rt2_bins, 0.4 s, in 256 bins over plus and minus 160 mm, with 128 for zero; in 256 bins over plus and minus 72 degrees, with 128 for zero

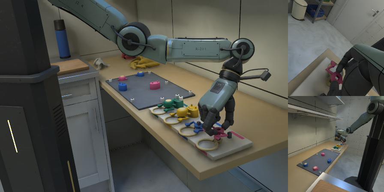R 34 -587 52, 1 -1 -100, -77 64 -2, 14, tips 23 34 129, 23 79 131, 8 54 76, -13 52 68. Base. Camera -778 -619 493, 89 29 -36, 28 -96 -8

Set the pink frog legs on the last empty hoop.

0 128 128 118 128 128 128 255 128 128 128 128 128 128 128 128 128 128 128 128 128 128 128
